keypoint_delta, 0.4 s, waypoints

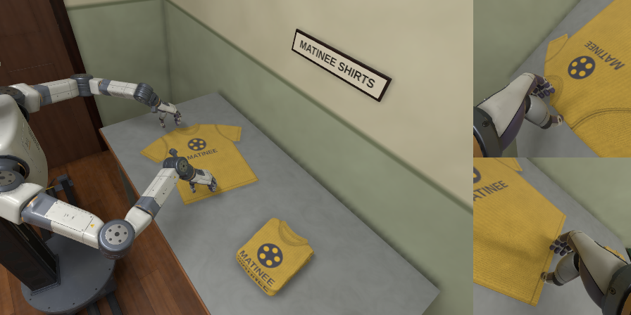R -69 975 773, 0 100 0, 90 -1 45, 54, tips 15 12 125, 21 82 126, 4 81 126, -12 82 122, -27 83 109. L -257 939 1141, 0 100 0, -90 0 -44, 54, tips 15 -12 124, 21 -80 125, 4 -81 125, -12 -82 122, -27 -83 109. Base. Camera 1026, 6 71 70, 100 -8 0

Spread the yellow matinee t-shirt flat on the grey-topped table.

R501514500503499503493500497t500502500i500498500m500499500r500498500l500499500 L502539510506500503494499498t500497500i500500500m500502500r500502500l500501500 B500501500
